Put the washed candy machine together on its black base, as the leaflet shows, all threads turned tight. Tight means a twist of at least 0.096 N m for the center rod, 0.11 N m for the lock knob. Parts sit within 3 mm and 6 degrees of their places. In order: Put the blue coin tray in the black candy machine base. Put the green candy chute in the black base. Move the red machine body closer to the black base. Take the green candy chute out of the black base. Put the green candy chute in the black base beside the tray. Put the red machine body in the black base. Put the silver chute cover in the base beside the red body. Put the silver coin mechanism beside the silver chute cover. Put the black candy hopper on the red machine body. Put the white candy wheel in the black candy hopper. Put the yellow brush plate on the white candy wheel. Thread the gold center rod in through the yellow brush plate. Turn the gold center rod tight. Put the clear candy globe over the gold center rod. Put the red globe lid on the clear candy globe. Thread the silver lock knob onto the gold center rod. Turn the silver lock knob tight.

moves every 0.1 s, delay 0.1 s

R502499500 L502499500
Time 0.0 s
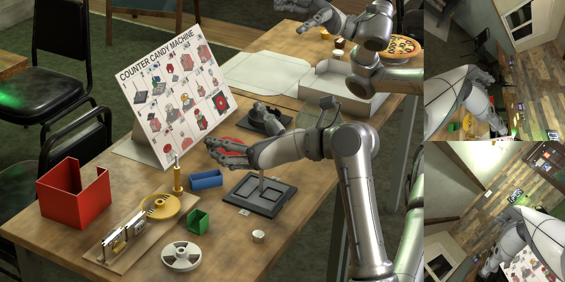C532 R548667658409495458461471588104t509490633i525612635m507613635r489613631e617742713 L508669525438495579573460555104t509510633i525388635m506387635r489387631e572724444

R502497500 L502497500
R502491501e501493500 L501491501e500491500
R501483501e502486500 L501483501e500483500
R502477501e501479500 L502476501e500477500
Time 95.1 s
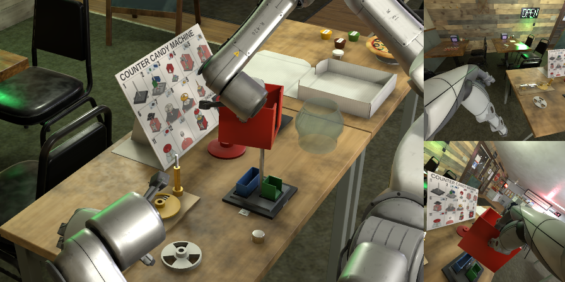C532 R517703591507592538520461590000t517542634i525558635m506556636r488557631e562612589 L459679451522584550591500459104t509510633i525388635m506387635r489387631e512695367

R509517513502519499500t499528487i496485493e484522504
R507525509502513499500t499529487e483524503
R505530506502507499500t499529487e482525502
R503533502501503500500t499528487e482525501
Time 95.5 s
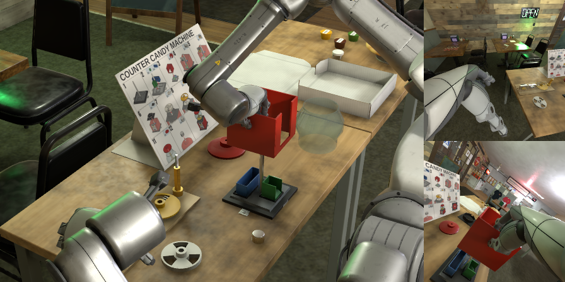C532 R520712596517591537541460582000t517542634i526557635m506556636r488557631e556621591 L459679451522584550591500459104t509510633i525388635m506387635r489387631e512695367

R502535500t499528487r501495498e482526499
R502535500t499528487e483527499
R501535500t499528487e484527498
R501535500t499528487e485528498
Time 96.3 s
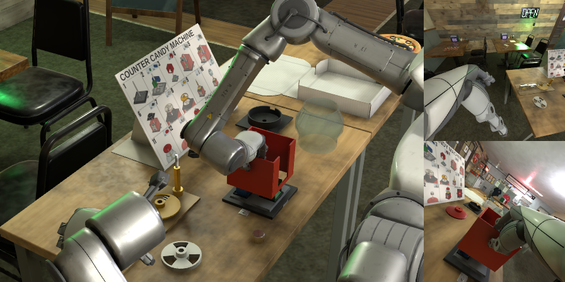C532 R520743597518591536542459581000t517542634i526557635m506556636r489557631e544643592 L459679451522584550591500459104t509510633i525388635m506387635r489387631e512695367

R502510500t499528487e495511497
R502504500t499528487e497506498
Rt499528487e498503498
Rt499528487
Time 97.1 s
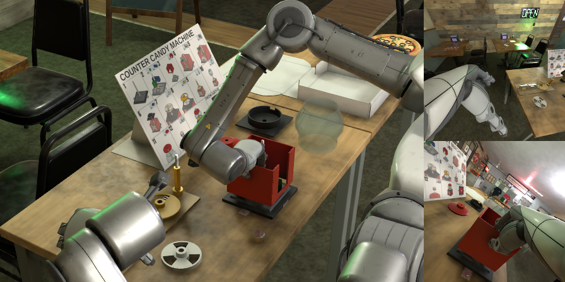C532 R520748597518591536542459581000t517542634i526557635m506556636r489557631e542647591 L459679451522584550591500459104t509510633i525388635m506387635r489387631e512695367

R502499500501501500500t499528488
R502500500t499528488r500495498
R501500501502501499500t499528488
R501500501502501499500t499528488
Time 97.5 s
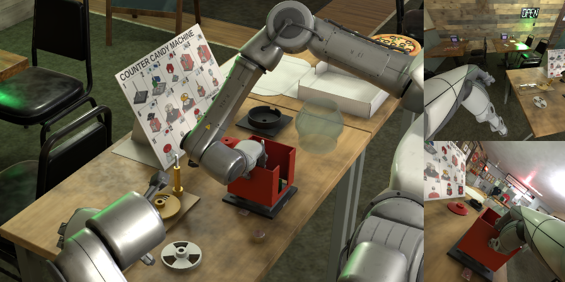C532 R520748597519591537543459581000t517541634i526557635m506556636r489557631e542648591 L459679451522584550591500459104t509510633i525388635m506387635r489387631e512695367

R501502500t499528488
R502503500t499528488
R502504500t499528488
R502505500t499528488m500492496
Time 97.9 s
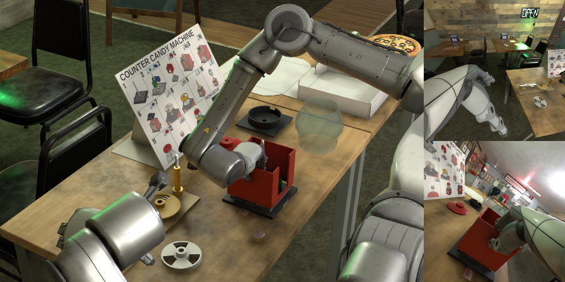C532 R520750597519591537543458580000t517541634i526557635m506556636r489557631e541650591 L459679451522584550591500459104t509510633i525388635m506387635r489387631e512695367

R501506500t499528487
R501505500t499528487r500494497
R501503500t499528487i495484492
R501501500t499528488
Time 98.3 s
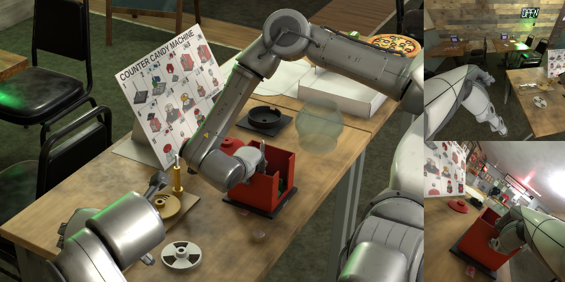C532 R520753597519591537543458580000t517542634i526557635m506556636r489557631e540652591 L459679451522584550591500459104t509510633i525388635m506387635r489387631e512695367

R501500500t498528488
Rt498528488i500484493
Rt498528487
Rt498528487
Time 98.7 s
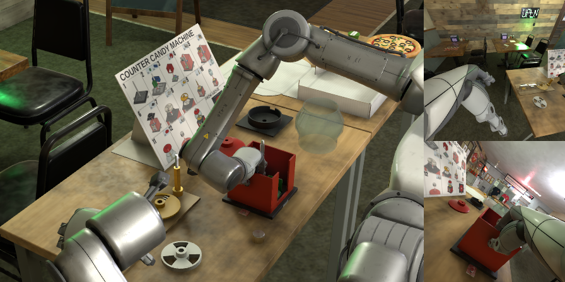C532 R520753597519591537543458580000t517542634i524558635m506556636r488557631e540653591 L459679451522584550591500459104t509510633i525388635m506387635r489387631e512695367

R502500500500501500500t498521492i497488495m500494497r500496498
Rt499507498i497496499m500498499r500499499
Rt500499500i499500500m500501500r500500499
R501499500i499500500r500500499
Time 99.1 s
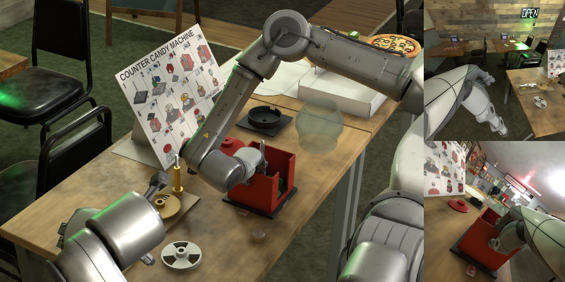C532 R520753597519591537544458580000t517541634i525559635m506557636r488558631e540653591 L459679451522584550591500459104t509510633i525388635m506387635r489387631e512695367

R501498500t500499500i500500499r500501500
Ri499501500m500501500
R502498500t500498499i500503499m500503499r500503500
R502498500t499494500i500507500m500508499r500508500
R501497500t498490500i500509500m500510500r500509500
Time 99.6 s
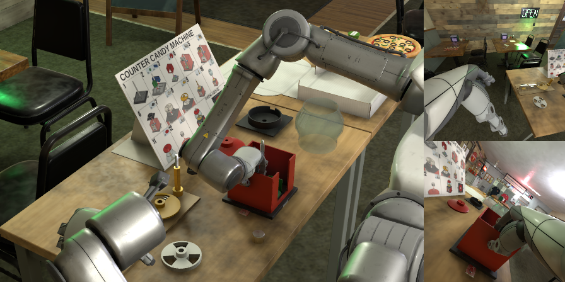C532 R520753597520591537544458580006t517538634i524561635m506560636r488561631e540653591 L459679451522584550591500459104t509510633i525388635m506387635r489387631e512695367

Rt499494500i500506500m500508500
R501498501t500498500i500503500
R502497501
R502493500
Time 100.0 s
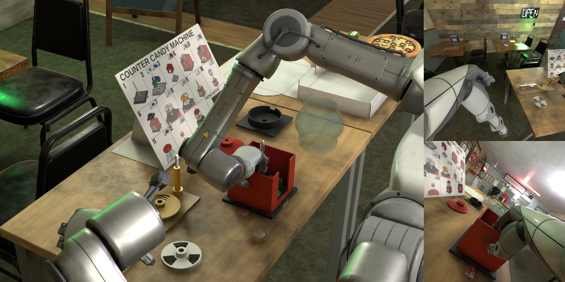C532 R520752597520591537544458580021t515532634i524568635m506569635r488569631e540652591 L459679451522584550591500459104t509510633i525388635m506387635r489387631e512695367

R501483500
R501472500
R502465500
R502462500
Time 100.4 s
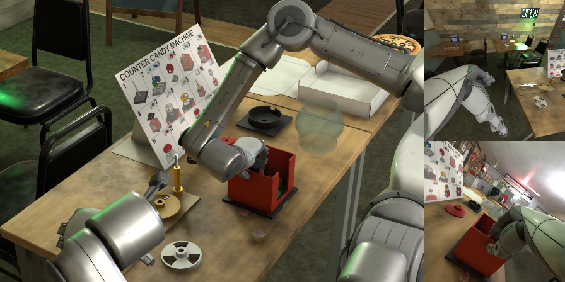C532 R520743597520591537544458580021t516532634i524569635m506569635r488569631e542647591 L459679451522584550591500459104t509510633i525388635m506387635r489387631e512695367

R501470501500500500500
R501481501
R502491501
hold
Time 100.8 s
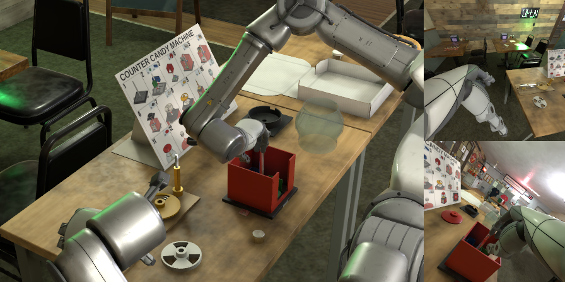C532 R520733597519591537544458580021t516532634i524569635m506569635r488569631e546637592 L459679451522584550591500459104t509510633i525388635m506387635r489387631e512695367

R501499500
hold
hold
Rt499496501i500506502m500496497
Rt497483503i498521504m499484484r500488492
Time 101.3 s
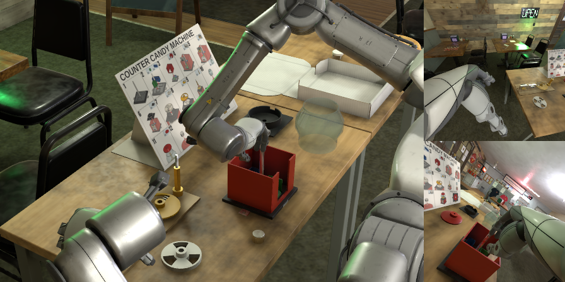C532 R520732597520591537544458580021t516532634i524569635m506569635r488569631e547637592 L459679451522584550591500459104t509510633i525388635m506387635r489387631e512695367

Rt495470502i496533502m500478466r500478474
Rt495467499i496535497m501485457r501475453
Rt496474496i494523495m501494463r501486454
Rm501500480
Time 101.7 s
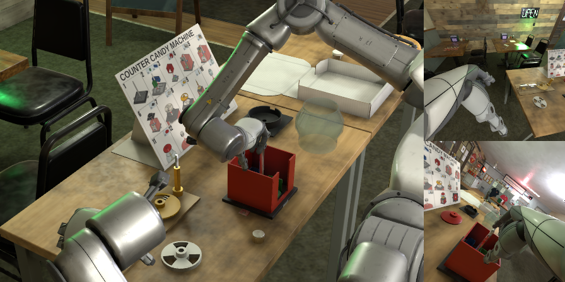C532 R520732597520591537544458580054t511504637i521602638m506547601r488546604e547637592 L459679451522584550591500459104t509510633i525388635m506387635r489387631e512695367

Rm500500492r500502487
Rr500502494
R501499500t500503501i499501500m500500499
R497500499499497500500t501507501i499497500
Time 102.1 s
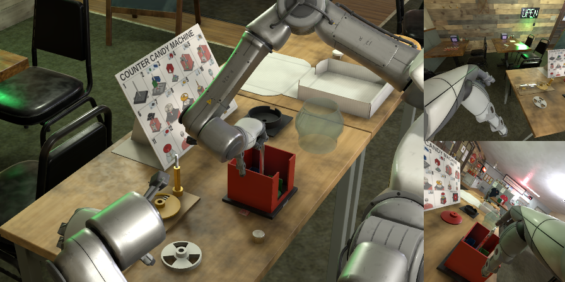C532 R520732597520591537544458580071t509490633i517608636m507547581r489543573e547637592 L459679451522584550591500459104t509510633i525388635m506387635r489387631e512695367

R490502496498493500500t502510501i500493500
R481505492496487500500t502511500i500491500e494500489
R472507488494481500500t501509500i500490500
R464509486492476499500t502509500i500490500
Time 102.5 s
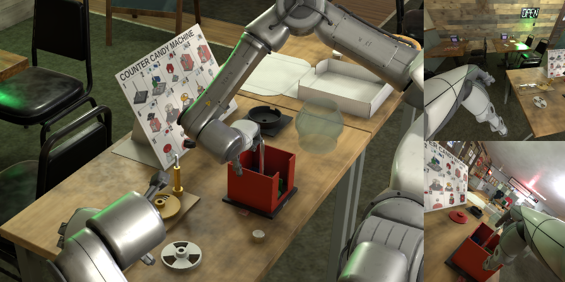C532 R515734595516592536535460585057t510501634i516601636m507547581r489544571e545637590 L459679451522584550591500459104t509510633i525388635m506387635r489387631e512695367

R458511484491473498500t502509500i500489500
R456511484491471498500t502509500i500490500
R456511484491471497500t502509500i500490500
R456511484492471496500t502509500i500494500
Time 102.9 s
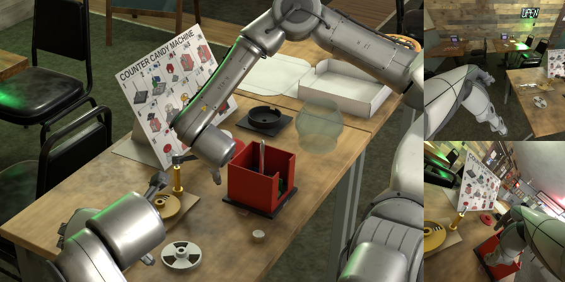C532 R497738588508595529499471596040t512512634i516588636m507547581r489544571e543638586 L459679451522584550591500459104t509510633i525388635m506387635r489387631e512695367

R455511483492471496500t501508500i500495500
R455510483493471495500t499499499i500496499
R455511483494471495500t500508498i501485497m500500498r500500498
R455511483494471494500t500499500i500498500m500500499r500499500
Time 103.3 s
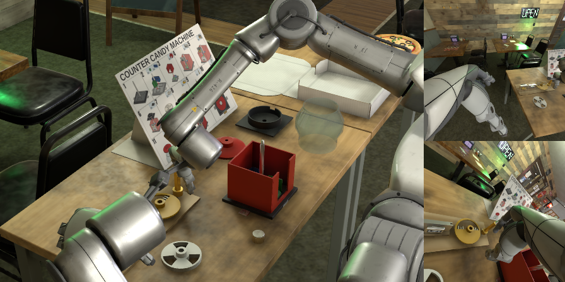C532 R478744580506598521457483589027t514520634i516581636m507547580r489544571e541643585 L459679451522584550591500459104t509510633i525388635m506387635r489387631e512695367

R456511484495472494500t501503501m500500501
R459510486496474494500t500506500i500497500m499500500r501500500
R465508487497478495500t500501500i499502500m500500501r500500501
R475505491498484497500i500502500
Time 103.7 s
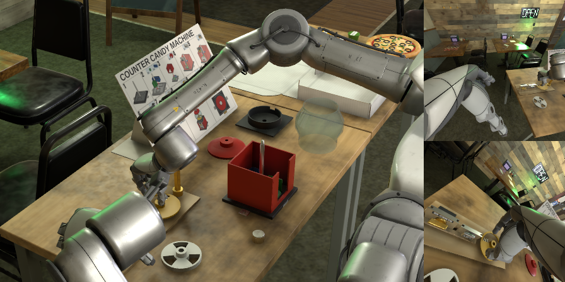C532 R459749572510598518425496566022t514523634i517577635m507547580r489543571e537652584 L459679451522584550591500459104t509510633i525388635m506387635r489387631e512695367

R486503495499490499500
R494501498499495501500
R499500499499498501500
hold
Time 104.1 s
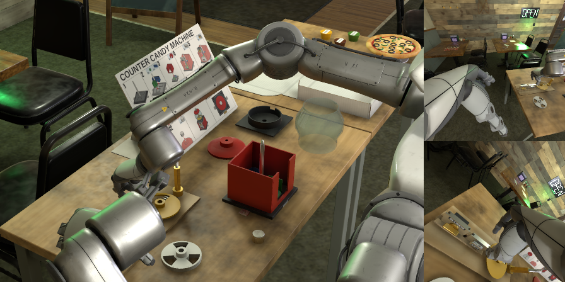C532 R451751569511598518415500552024t514523634i517578635m507547580r489543572e536658583 L459679451522584550591500459104t509510633i525388635m506387635r489387631e512695367

hold
R502503500
R502507500
R502513500
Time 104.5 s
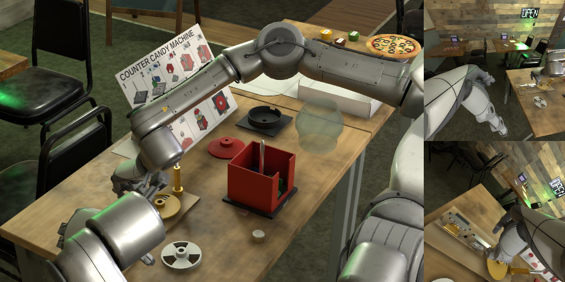C532 R451751569511598518414500552024t514523634i517579635m507547580r489543572e536658583 L459679451522584550591500459104t509510633i525388635m506387635r489387631e512695367

R501519500
R501522500
R502522500
R502519500
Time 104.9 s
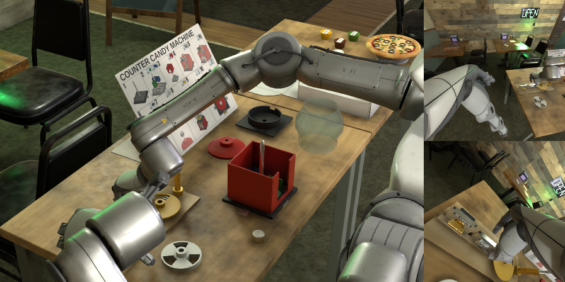C532 R451760569511598518414500552024t514523634i517579635m507547580r489543572e534665582 L459679451522584550591500459104t509510633i525388635m506387635r489387631e512695367

R502516500
R501510501
R501505501
hold
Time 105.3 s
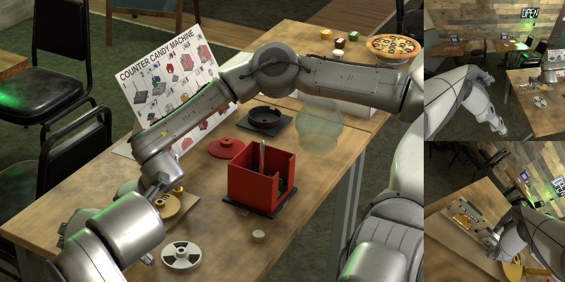C532 R451766569511598518414500552024t514523634i517579635m507547580r489543572e533669581 L459679451522584550591500459104t509510633i525388635m506387635r489387631e512695367

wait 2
R502499500
Rt500501500i499499500
Rt501505500i500496500
Ri500496500
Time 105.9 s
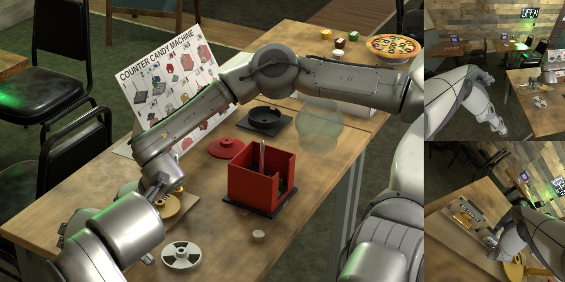C532 R451767569511598518414500552023t514523634i516578635m507547580r489543572e533669581 L459679451522584550591500459104t509510633i525388635m506387635r489387631e512695367

Ri500495500
Rt501503500i500496500
Ri500496500
Rt501503500i500495500
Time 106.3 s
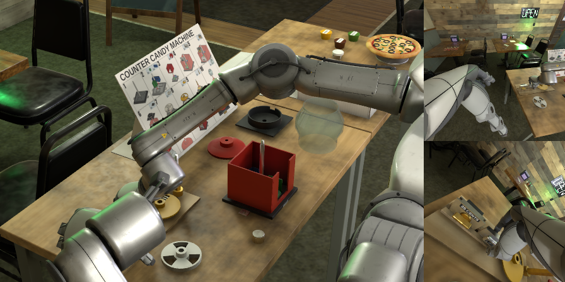C532 R451767569511598518414500552016t515528634i517573635m507547580r489543572e533669581 L459679451522584550591500459104t509510633i525388635m506387635r489387631e512695367

Rt501503500
Ri500495500
Rt500503500i500495500
Rt500503500i500495500
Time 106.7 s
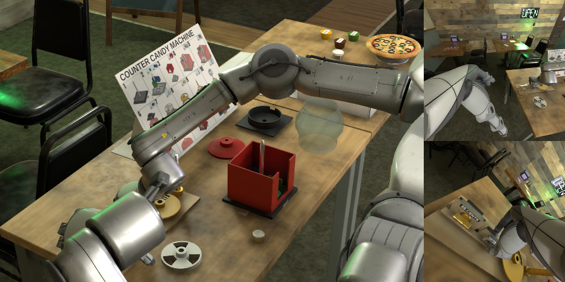C532 R451767569511598518414500552010t515531634i517568636m507547580r489543572e533669581 L459679451522584550591500459104t509510633i525388635m506387635r489387631e512695367

Rt501503501i500499500
Rt500502500i501495499r500500499
Rt501510497i502488496m500500497r500501497
Rt501517494i503481493r500500497
Rt501519493i503480492m500500496r500500497
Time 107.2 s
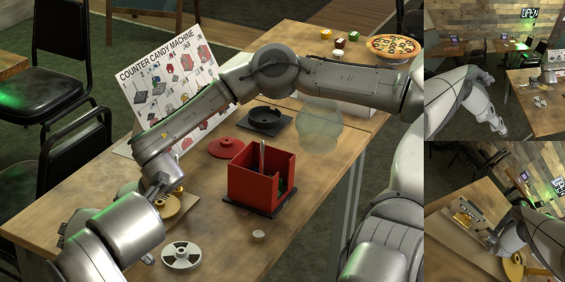C532 R451767569511598518414500552007t516533634i517566636m507547580r489543571e533669581 L459679451522584550591500459104t509510633i525388635m506387635r489387631e512695367

Rt502519494i504480493m500500497r500500497
R502496499t502519494m500500497r500500497
R502493499t501519494m500500497r500500497
R501487500t501518494i501479491m500500497r500501497
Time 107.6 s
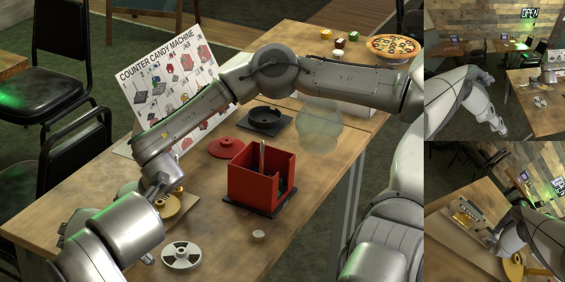C532 R451767569511598518414500552005t516535634i519565636m507547575r489543567e533669581 L459679451522584550591500459104t509510633i525388635m506387635r489387631e512695367

R501480500t501517494i501478491m500500497r500501497
R502473501t501517494m500500497r500501497
R502469501t502519494i504480493m500500497r500501497
R502474500t502519494m500500497
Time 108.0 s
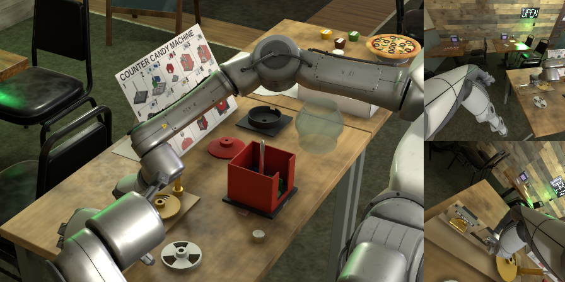C532 R451759569510598518414500552006t516534634i517564635m507547572r489544563e534663582 L459679451522584550591500459104t509510633i525388635m506387635r489387631e512695367

R501482500t502519494m500501497r500501498
R501491501t502519494i502480492r500502499
Rt502519494
Rt502519494
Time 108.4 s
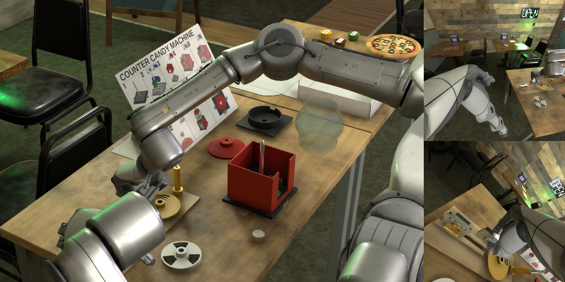C532 R451752569511598518414500552006t516534634i518564636m507548568r489546560e536658583 L459679451522584550591500459104t509510633i525388635m506387635r489387631e512695367

Rt502519494
R502498500t502519494
R504494500
R507488502e503489501
